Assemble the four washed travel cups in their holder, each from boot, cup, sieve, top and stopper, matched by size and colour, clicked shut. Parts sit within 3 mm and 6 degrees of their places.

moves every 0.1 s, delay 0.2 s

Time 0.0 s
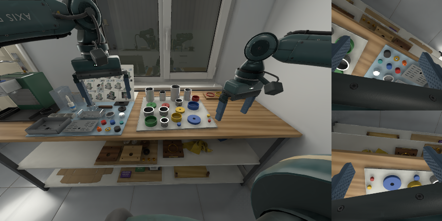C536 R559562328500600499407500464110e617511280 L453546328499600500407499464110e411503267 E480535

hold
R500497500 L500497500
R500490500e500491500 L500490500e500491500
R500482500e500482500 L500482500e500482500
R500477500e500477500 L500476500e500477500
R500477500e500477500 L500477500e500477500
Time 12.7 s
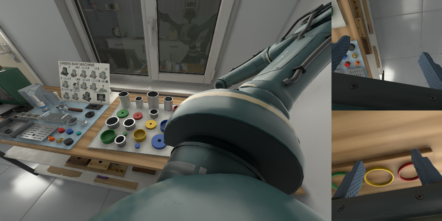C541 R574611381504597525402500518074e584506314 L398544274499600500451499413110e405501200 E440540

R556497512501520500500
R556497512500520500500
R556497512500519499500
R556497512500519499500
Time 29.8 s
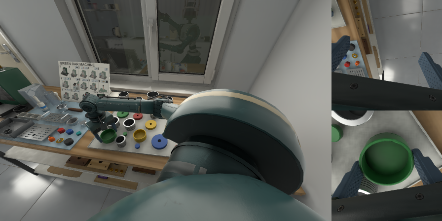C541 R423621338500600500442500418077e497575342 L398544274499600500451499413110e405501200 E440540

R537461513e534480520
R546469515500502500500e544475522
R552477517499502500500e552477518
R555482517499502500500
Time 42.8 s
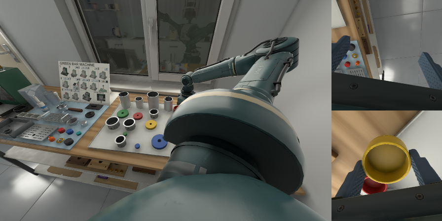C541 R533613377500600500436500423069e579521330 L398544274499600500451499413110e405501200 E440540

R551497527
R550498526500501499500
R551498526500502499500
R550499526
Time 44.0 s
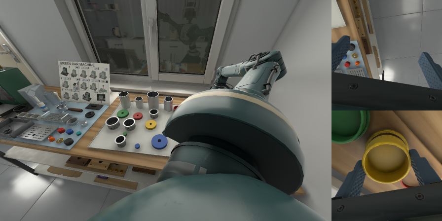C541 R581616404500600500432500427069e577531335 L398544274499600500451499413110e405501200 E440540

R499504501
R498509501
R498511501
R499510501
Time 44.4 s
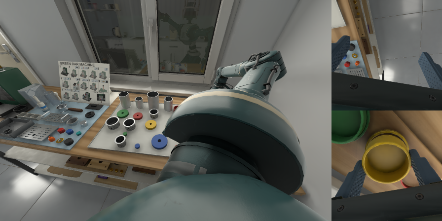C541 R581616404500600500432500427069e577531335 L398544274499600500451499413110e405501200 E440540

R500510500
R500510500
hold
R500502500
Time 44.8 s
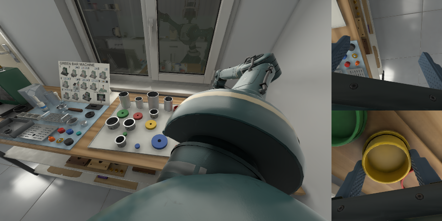C541 R581621404500600500432500427069e575533337 L398544274499600500451499413110e405501200 E440540

hold
hold
R500501500500500500511
hold
hold
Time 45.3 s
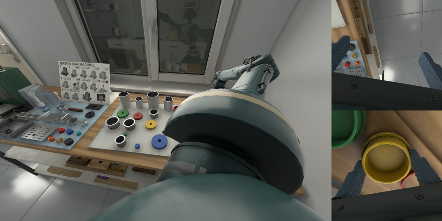C541 R581622404500600500432500427069e575533337 L398544274499600500451499413110e405501200 E440540

hold
R500495500
R499487500
R496481499
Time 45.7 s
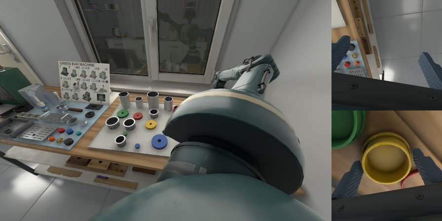C541 R581622404500600500432500427080e575533337 L398544274499600500451499413110e405501200 E440540

R490479498
R480483497500501500496
R466490495500502500500
R454496494500503500500
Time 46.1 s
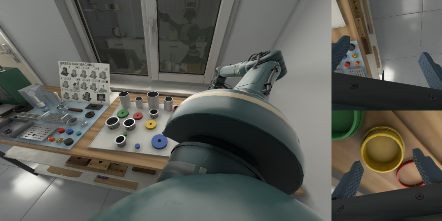C541 R576614403500600500432500427079e577529334 L398544274499600500451499413110e405501200 E440540

R447497493500504500500
R444497493500504501500
R444498492500503501500
R444498492499503500500
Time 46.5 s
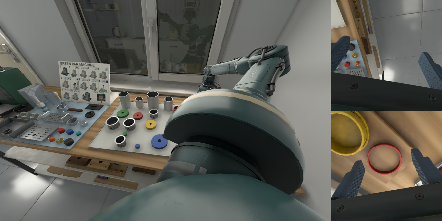C541 R559612401500600500429501430076e577527334 L398544274499600500451499413110e405501200 E440540

R444498492499504500500
R446499493500504500500
R450502493500503501500
R460506495500502501500
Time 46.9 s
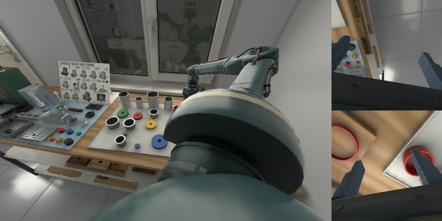C541 R533611397501600500425501434076e572529339 L398544274499600500451499413110e405501200 E440540

R476512497
R490512499
R497507500
hold
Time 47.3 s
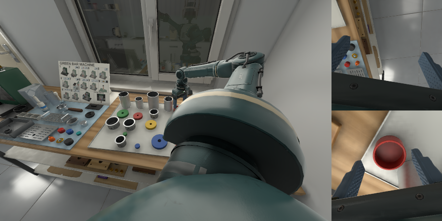C541 R522615395500600500424500436076e568533342 L398544274499600500451499413110e405501200 E440540

hold
hold
R498509502
R496517504
R496523503
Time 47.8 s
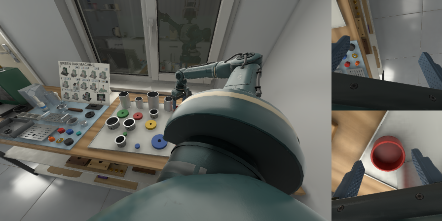C541 R521615395500600500424500436076e568533342 L398544274499600500451499413110e405501200 E440540

R498521502
R500513501
hold
hold
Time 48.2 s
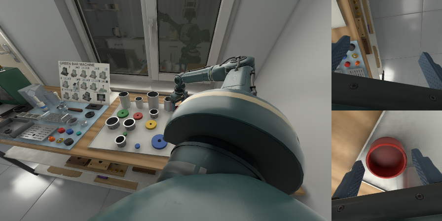C541 R520623396500600500424500435076e565537345 L398544274499600500451499413110e405501200 E440540

R500500500500500500474
hold
hold
hold
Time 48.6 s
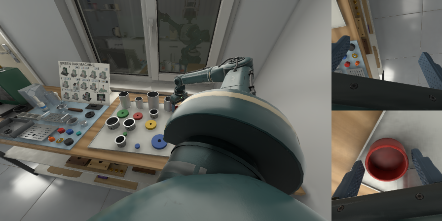C541 R520625397500600500424500436068e564537345 L398544274499600500451499413110e405501200 E440540

hold
hold
R500499500
R501491500
R503482501
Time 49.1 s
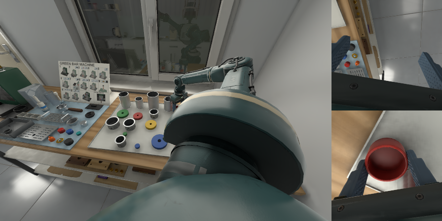C541 R520625397500600500424500436061e564537345 L398544274499600500451499413110e405501200 E440540

R513477503
R524477506
R539482510e514489489
R549489513e513493490
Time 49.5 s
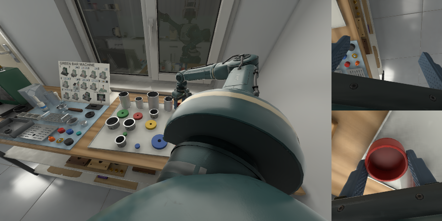C541 R524618397500600500424500435061e566535343 L398544274499600500451499413110e405501200 E440540

R555493514
R555493514
R551495513
R543499511
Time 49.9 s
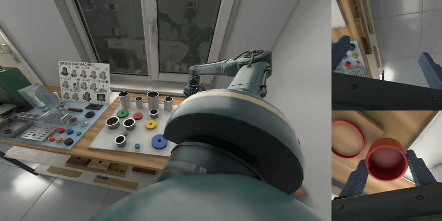C541 R546612404499600500424499436061e572530339 L398544274499600500451499413110e405501200 E440540

R528507507500501499500
R513513503
R504511501
hold
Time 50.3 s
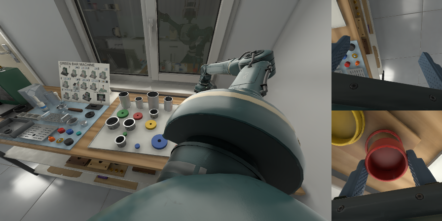C541 R559615407500600500423500436061e572531339 L398544274499600500451499413110e405501200 E440540

hold
hold
R499504501
R499508501
R500511501
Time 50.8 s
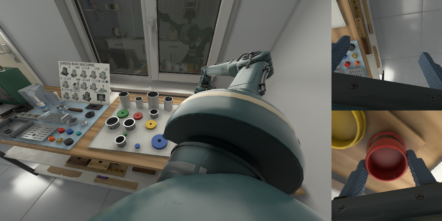C541 R559616407500600500423500436061e572532339 L398544274499600500451499413110e405501200 E440540

R501510500
R500510500
R499509500
R499506500
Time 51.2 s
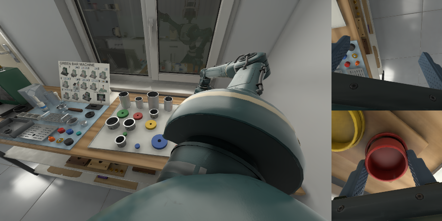C541 R559619407500600500423500436061e571533340 L398544274499600500451499413110e405501200 E440540

R500502500
hold
hold
R500502500500499500511
hold
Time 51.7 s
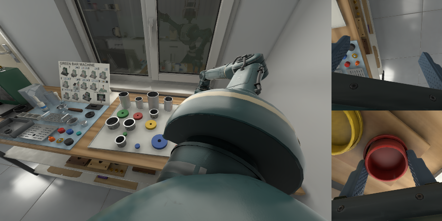C541 R559622407500600500423500436061e570534341 L398544274499600500451499413110e405501200 E440540

hold
hold
R500495500
R500487500
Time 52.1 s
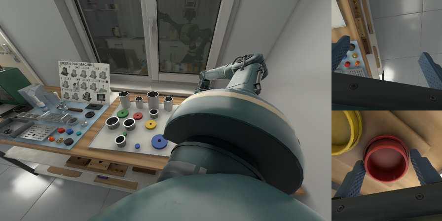C541 R559622407500600500424500436072e570534341 L398544274499600500451499413110e405501200 E440540

R496475500500501500500
R490462499501501501500
R480459499502502501519
R467464498503503502500
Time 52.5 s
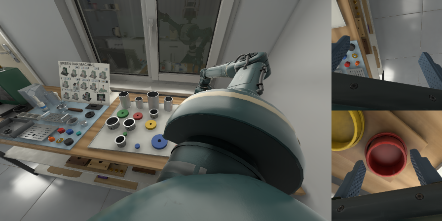C541 R558615407500600500423500436072e573530338 L398544274499600500451499413110e405501200 E440540

R455475498503504502500
R450483498503505502500
R446488497504505503500
R446489497504505503500
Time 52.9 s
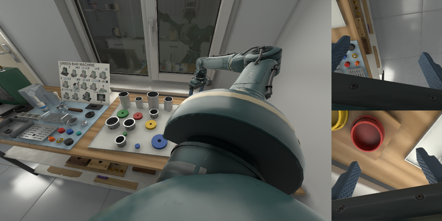C541 R543601406498600505420501440091e573528337 L398544274499600500451499413110e405501200 E440540

R445489498504505503500
R446490498504505503500
R446490497504505503500
R446489497505505503500
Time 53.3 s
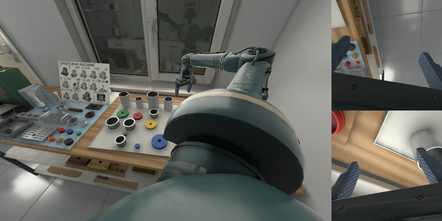C541 R521597405495599511416501446091e569531341 L398544274499600500451499413110e405501200 E440540

R445489498505505503500
R446489498504505503500
R448491497504505503500
R451495497504504503500
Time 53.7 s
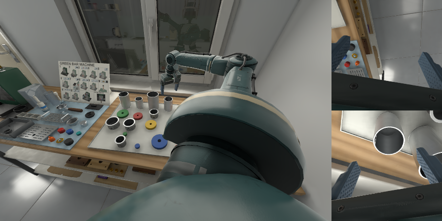C541 R501593404492598517413501452091e563537346 L398544274499600500451499413110e405501200 E440540

R461501498503503502500
R476508499502502501500
R490510500501501501500
hold
